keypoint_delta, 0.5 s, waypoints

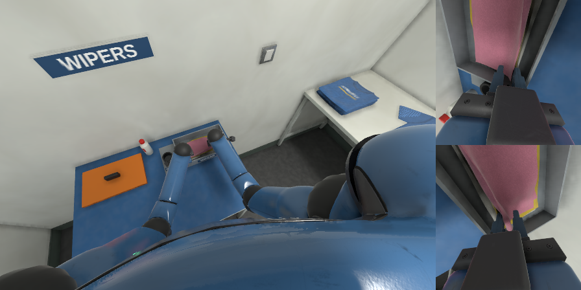R -12 809 508, 0 92 39, -27 -38 89, 22. L -185 809 421, -15 93 34, 37 37 -85, 22. Base. Head -16 58. Camera 853, 0 85 53, 100 0 0

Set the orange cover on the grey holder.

R533444488477505480464506486 L466446497512504484507506494 B500500500 E501500
